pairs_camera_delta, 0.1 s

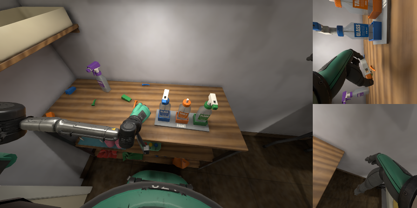R 545 -123 338, 1 62 78, 28 -75 60, 96, tips 15 -12 123, 21 106 124, 4 106 125, -13 107 122, -28 104 102. L -94 52 546, -44 1 90, -73 58 -36, 51, tips 15 -3 125, 15 -92 127, 6 -45 63, -10 -42 56, -22 -42 51. Base. Camera 545, -1 -62 -78

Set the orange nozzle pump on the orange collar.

R: position x=+1 y=+0 z=+1 thumb thumb_x=+0 thumb_y=+0 thumb_z=+0 | L: position x=+8 y=-32 z=-15 rotation rx=-9.6 ry=+0.5 rz=-9.8 grip=-15 thumb thumb_x=+1 thumb_y=-16 thumb_z=+0 index index_x=+0 index_y=+13 index_z=+1 middle middle_x=+0 middle_y=+0 middle_z=+0 ring ring_x=-1 ring_y=-2 ring_z=-1 little little_x=+0 little_y=+0 little_z=+0 | base forward=+0 left=+0 turn_left=+0.0
